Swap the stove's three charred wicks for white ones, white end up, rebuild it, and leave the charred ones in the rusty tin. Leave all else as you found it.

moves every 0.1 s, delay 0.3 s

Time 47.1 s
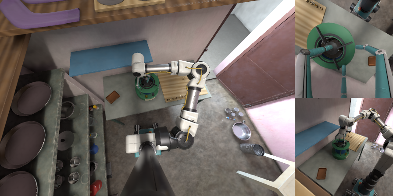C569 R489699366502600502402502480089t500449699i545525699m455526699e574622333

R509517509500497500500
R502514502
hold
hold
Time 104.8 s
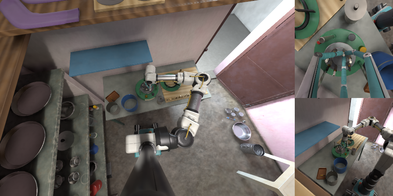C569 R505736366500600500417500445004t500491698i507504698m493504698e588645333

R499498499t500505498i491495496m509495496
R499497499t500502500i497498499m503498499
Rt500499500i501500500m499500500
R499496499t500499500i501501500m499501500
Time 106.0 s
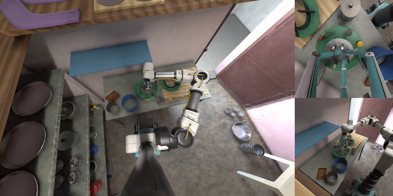C569 R496727367500600500412500452019t500484699i514508699m486508699e581641335

R493511500
R498506499
Re500498500
hold
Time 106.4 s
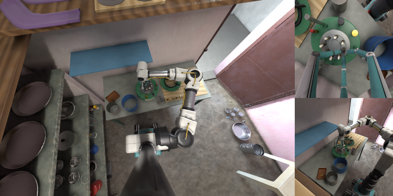C569 R488729368500600500408500460023t500482699i516509699m485509699e574643338

hold
hold
R500506499
R500512499
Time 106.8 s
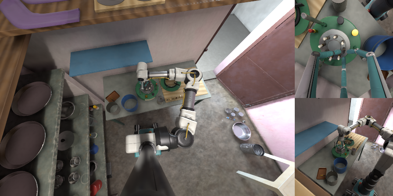C569 R488729368500600500408500460023t500482699i516509699m485509699e574642338

R500516499
R500514499t500502500i498499500m502499500
R499510499t500504500i496497500m504498500
R499505499t500505500
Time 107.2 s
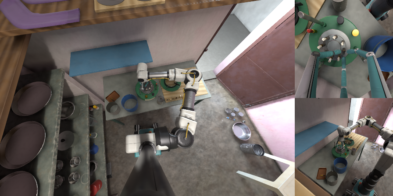C569 R488732368500600500408500460023t500482699i516509699m485509699e574643338

Rt500504500i496497500m504498500
Rt500504500i496498500m504498500
Rt500502499i497499499m502499499
Rt500506498i492496497m507496497
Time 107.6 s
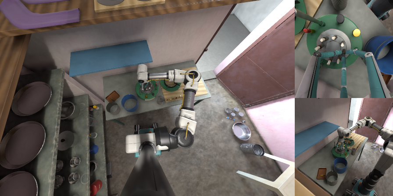C569 R488735368500600500408500460014t500486699i512507699m488507699e574645338

Rt500500501i499500500m501500500
R499497499t500503500i495497499m505497499
R499487499t500507498i490494497m510494497
R499476499t500510496i487492495m513492495
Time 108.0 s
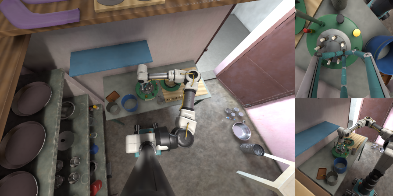C569 R488736368500600500408500460006t500490699i508505699m492505698e574646338

R497466499501500500500i488493495m512493495
R493464497501501501500t500508497
R479471495502502502500e489485501
R463481493502503503500e479491504
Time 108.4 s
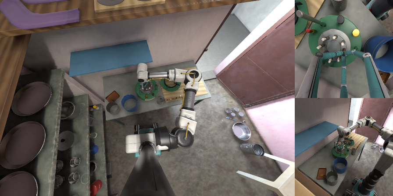C569 R488729368500600500408500460004t500491699i507504699m493504699e574643338

R448493491503503504500e468497507
R439502489504504506500e463504508
R435509489504504506500e459509508
R434514488504504507500e458512507
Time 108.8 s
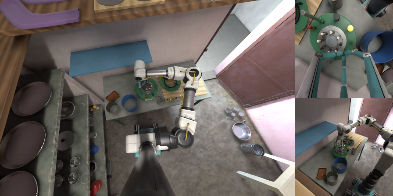C569 R477721366497600503407498463004t500491699i507504699m493504699e567638339

R435517488504504507500
R436520488505504507500
R436520489505504506500
R436522488505504506500
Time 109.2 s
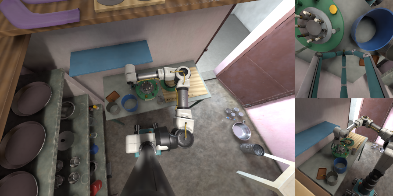C569 R455725362489599507406492467004t500491699i507504699m493504699e552641341

R437523489505504507500e454519496
R438525488505504507500e454521494
R439525489505504507500e454522491
R439528488504504507500e453526489
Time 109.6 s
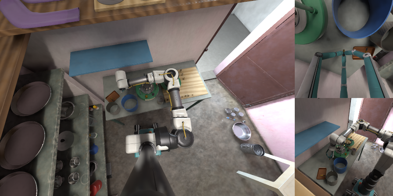C569 R432733359483598513405487471004t500491699i507504699m493504699e535648341

R440528490504504507500e454526485
R445530490504504507500e456527484
R455528492504504506500
R468528493504503504500
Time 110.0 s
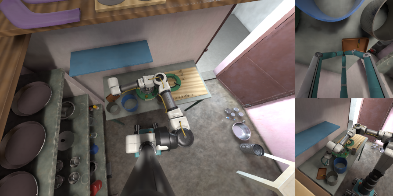C569 R410743356476595519405481475004t500491699i507504699m493504699e518656337

R482526496
R493523498
R499515499i487494494m513494494
R500507499500500501500
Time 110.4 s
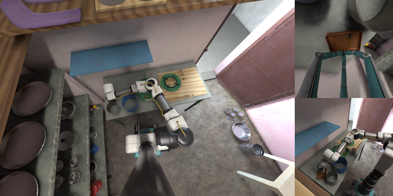C569 R398754354472593524405477478004t500491699i507504699m493504699e507665332

hold
hold
hold
hold
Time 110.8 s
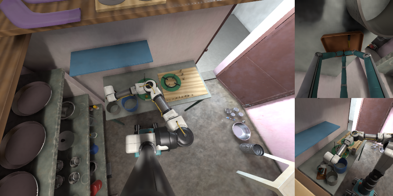C569 R397758354472593524405476478004t500491699i507504699m493504698e507668331

hold
R501499499
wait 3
R501498499t500505498i491495496m509495496
R501497499t500502499i497498499m503498499
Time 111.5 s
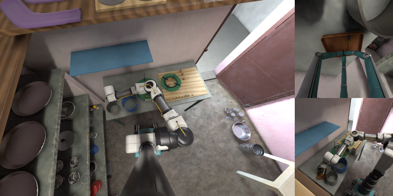C569 R397758354471593524405476478004t500491699i507504699m493504698e507668331

Rt500499500i501500500m499500500
R500496499t500499500i501501500m499501500
R500487499t500498500i501501500m499501500
R500474499t500498500i502501500m498501500
R500459499t500494500i505503500m495503500e502476504
R501448499t500497500i503502500m497502500e504469505
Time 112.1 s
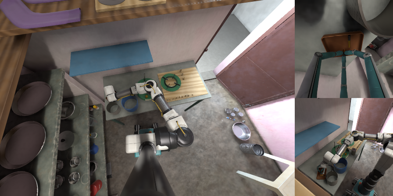C569 R397757354471593524405476478008t500489699i509505699m491505699e508667332

R506444501500499499500t500495500i505503500m495503500e509468506
R514447502499499498500t500497501m497502501e514469507
R529453505498498498500e527471511
R543460508498498497500
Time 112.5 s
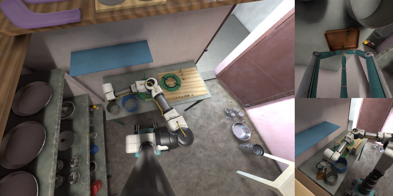C569 R398743354471593524405476478017t500485699i513507699m487507699e510657333

R554467510498498497500
R559473509498498497500
R562478508498498497500i500500501
R563482507498498497500
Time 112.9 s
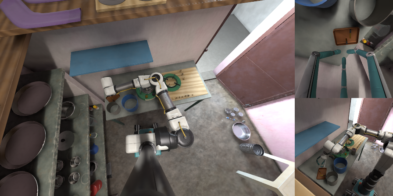C569 R409727356473594522405478477023t500482700i516509699m484509700e522648338

R564485507498498496500e555485505
R564488506498498496500e556487501
R563489505498498496500e556489498
R563490503497498496500e556494496
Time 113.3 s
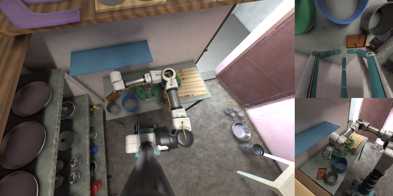C569 R430720359475595519405481475024t500482700i516509700m484509700e542643341

R564492503497498496500e556494492
R564492503498498496500e557493489
R564496501498498496500e555497487
R564494501498498497500e554498484
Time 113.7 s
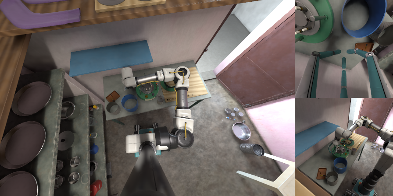C569 R453717362479596516405484473023t500482700i516509700m484509700e562640340

R564495500498499497500e555500481
R565498499498499496500e554499478
R564498499498498496500
R564499498498498496500
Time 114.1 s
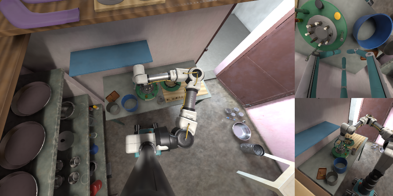C569 R473714362481597514405486471023t500482700i516509700m484509700e577638336

R564500496497498496500
R564501496497498496500
R564501496498498497500e545505466
R564502495498498496500e542504465
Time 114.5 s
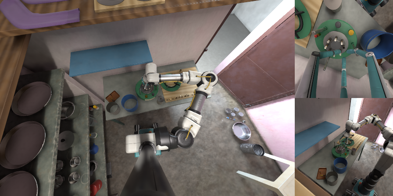C569 R499714363485598511405489469023t500482700i516509700m484509700e600639326

R564503494498498496500e542506462
R564504493498498496500e537507462
R564507493498498497500e536511460
R563507493498498497500e533509459
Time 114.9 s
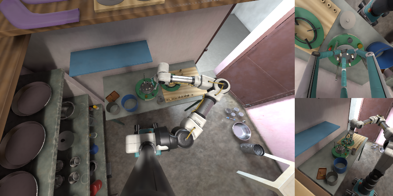C569 R523715362489599508406492467023t500482700i516509700m484509700e615641314

R563508492498498496500
R562510491498498496500
R562511490498498496500
R562514489498499496500
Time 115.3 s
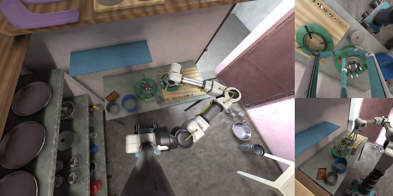C569 R546717360492599506407494465023t500482700i516509700m484509700e627644300

R561517489498499496500
R559521488498498497500
R554528489498498497500e514510466
R546534489498498497500
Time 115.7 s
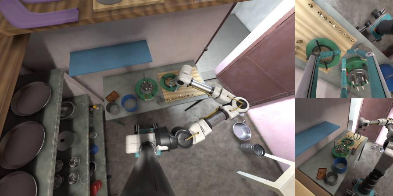C569 R568722356496600503407497463023t500482700i516509700m484509700e635648286

R531541492499499497500
R516544495499499497500
R505541497
R501533499
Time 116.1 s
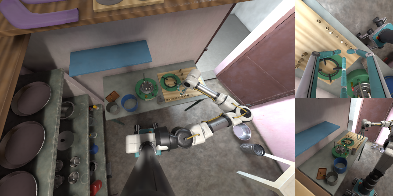C569 R587733353499600500408499461023t500482700i516509700m484509700e639653277

R499520499501500500500
hold
hold
hold
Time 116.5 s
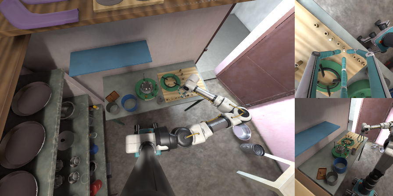C569 R590747352501600499408500460023t500482700i516509700m484509700e638655277

hold
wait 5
R498498499
hold
hold
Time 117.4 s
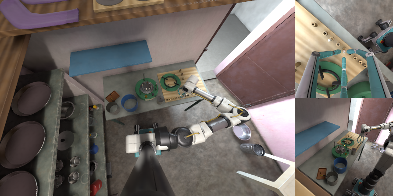C569 R590748353500600500408500460023t500482700i516509700m484509700e638655277

R499506499
R499513499
R498517498
R498515499t500503500i497498500m503498500
R498510499t500506500i495497500m505497500
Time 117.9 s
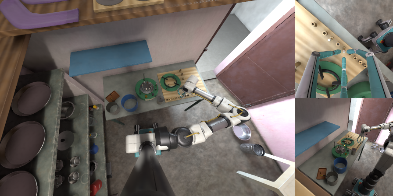C569 R589751353500600500408500460023t500482700i516509700m484509700e638656278

R499505499i495497500
Rt500506500i495497500m505497500
Rt500504499i495497499m504497499
Rt500508497i490495496m510494496
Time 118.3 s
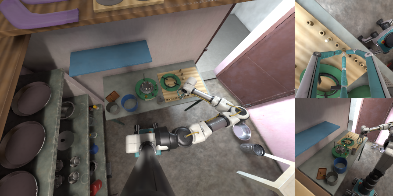C569 R589755353500600500408500460013t500487700i511506700m489507700e638656279

Rt500501500i499500500m501499500
Ri499499500m501500500
R499497499t500504499i494496498m506497498
R499488499t500509497i488493495m512493495
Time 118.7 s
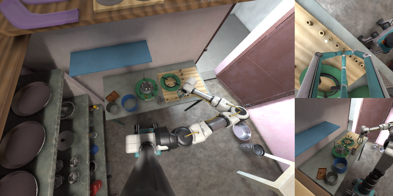C569 R589755353500600500408500460005t500491699i508505699m492505699e638657279

R498477498t500508497m510494496
R490466496t500506498i492495497m508495497
R479460494t500504498i493496497m506496497
R463460492i494497498m506497498e498490509
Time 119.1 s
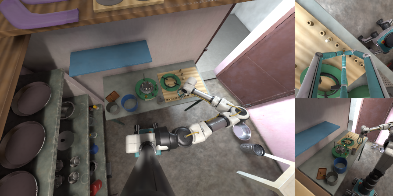C569 R589752352500600500408500460004t500491699i507504699m492504699e638656278

R450463492t500503499m505497498e492489521
R441468493t500506498i492495497m508496497e488488530
R437472495t500508497i489493495m511494495e484488537
R435475498i489494495
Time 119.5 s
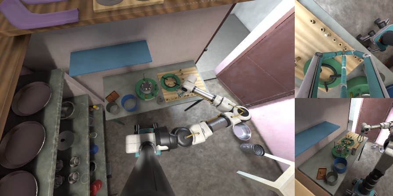C569 R578739350500600501408500460005t500491699i507504699m492504699e637653281

R434478500
R433480503t500509497i487493495m512493495
R433482506i487493494
R433483509e460485548
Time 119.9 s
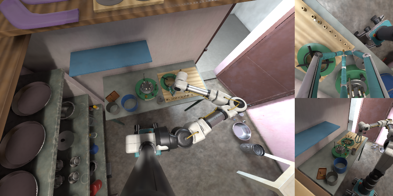C569 R556730349501600500408501460004t500491698i507504699m493504699e630648296

R434485511
R434486513
R434487515
R434488518
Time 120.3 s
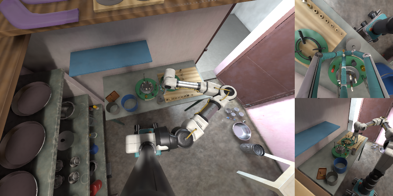C569 R533724352501600500408501460004t500491698i507504699m492504699e615643314

R435490520e447492534
R436492522e444493531
R438494524e444496527
R445499522e449501522
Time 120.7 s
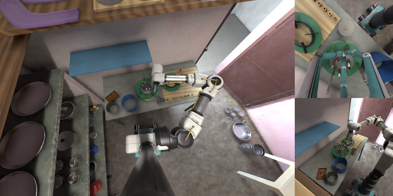C569 R511720358501600500408500460004t500491698i507504699m492504699e596640328

R456504519
R473511513
R487516506
R496514501
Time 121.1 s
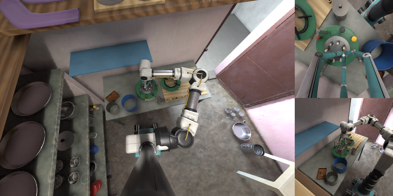C569 R493719365501600499408501460004t500491698i507504699m492504699e581638335

R499508499
hold
hold
hold
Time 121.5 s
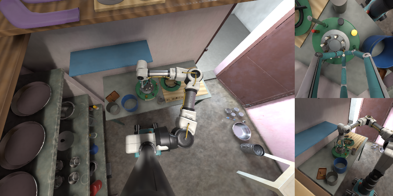C569 R488724367500600500408500460004t500491698i507504699m492504699e574641337

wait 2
R498501498
R498504498
R498506498
R498506499
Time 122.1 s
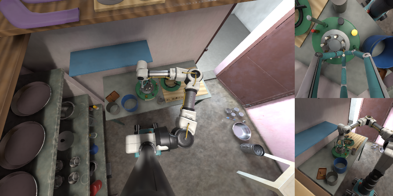C569 R488725367500600500408500460004t500491698i507504699m492504699e574642338

R498507499
R499510499
R500514499
R500516499
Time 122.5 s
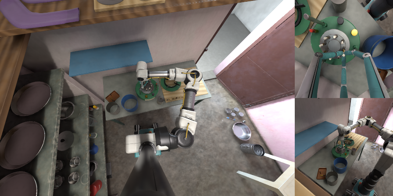C569 R488727367500600500408500460004t500491698i507504699m492504699e574643338

R500515499
R500513499
R500508499
hold
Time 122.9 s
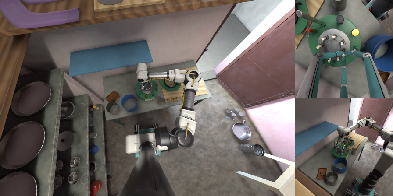C569 R488733367500600500408500460004t500491698i507504699m492504699e574646338

hold
R499499499
hold
Rt500507498i491494496m510494496
